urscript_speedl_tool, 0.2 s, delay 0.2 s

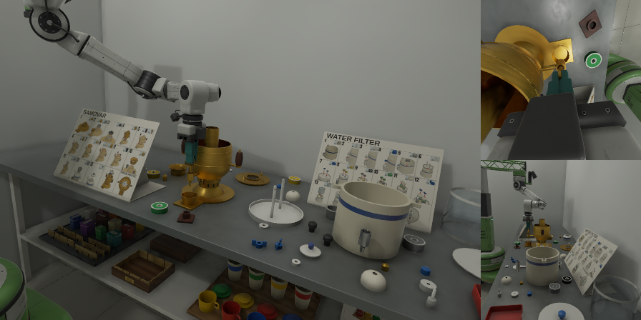R -143 300 985, 1 100 0, -46 0 -89, 5. Base. Camera 469, 2 28 96, 100 -9 0

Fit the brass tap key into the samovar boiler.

speedl(in_tool([0.000, 0.001, 0.021, 0.00, 0.00, 0.00]), a=5)
rq_move(254)
set_base([0.000, 0.000, 0.00])
